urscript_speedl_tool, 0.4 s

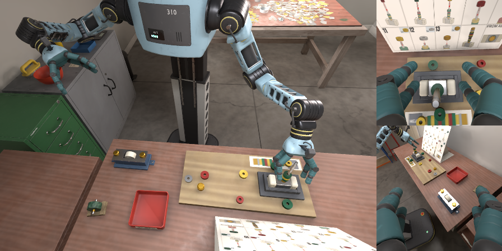R -414 391 568, 67 55 -50, -66 12 -74, 112, tips 19 -66 131, 19 66 131, -19 66 131, -19 -66 131. L 312 613 285, -9 82 -57, -99 0 16, 70, tips 19 44 132, 19 -42 132, -19 -42 132, -19 43 132. Base. Camera 775, -4 76 64, 100 6 0

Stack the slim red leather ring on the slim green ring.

speedl(in_tool([0.000, 0.001, 0.001, 0.00, 0.00, 0.00]), a=5) # right
rq_move(0) # right
set_thumb([0.000, 0.000, 0.000]) # right
set_index([0.000, 0.000, 0.000]) # right
set_middle([0.000, 0.000, 0.000]) # right
set_ring([0.000, 0.000, 0.000]) # right
speedl(in_tool([0.126, 0.137, 0.087, -0.15, -0.01, 0.22]), a=5) # left
rq_move(78) # left
set_thumb([0.000, 0.000, 0.000]) # left
set_index([0.000, 0.000, 0.000]) # left
set_middle([0.000, 0.000, 0.000]) # left
set_ring([0.000, 0.000, 0.000]) # left
set_base([0.000, 0.000, 0.000])
